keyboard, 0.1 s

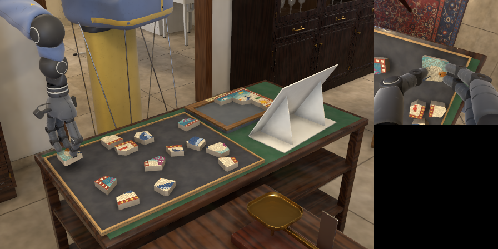R -378 632 1087, 0 100 0, -73 0 68, 36, tips 0 -29 177, 15 30 179, -15 28 179. Camera 710, -1 46 89, 100 2 0

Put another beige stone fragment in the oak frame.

> d15 r5 w12 e2 x15
